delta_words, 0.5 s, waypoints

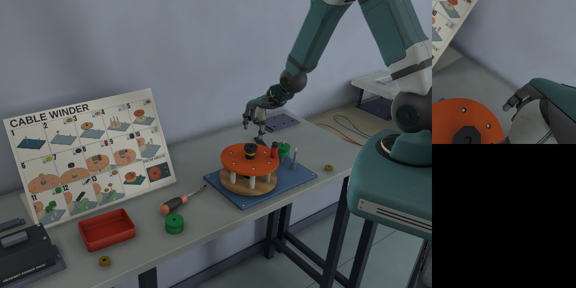R 138 611 1170, -10 99 -6, -51 0 86, 42, tips 15 8 125, 15 86 126, 6 44 74. Base. Camera 787, 2 49 87, 100 -3 0

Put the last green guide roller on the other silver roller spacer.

R left 138 down 9 near 145 tipnear 6 ccw 11 tipleft 8 open 1t500500500i500500500m500500500 B500500500
